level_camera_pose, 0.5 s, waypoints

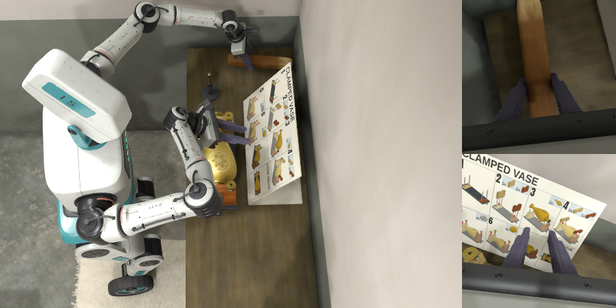R 66 1510 755, 81 58 9, 21 -14 -97, 36. L 109 1726 1196, 36 93 -2, -6 0 -100, 46. Base. Camera 1769, 2 91 41, 100 -2 0
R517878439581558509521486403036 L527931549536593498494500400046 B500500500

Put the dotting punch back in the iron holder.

R516877439581558510521487403036 L527934549536593498494500400037
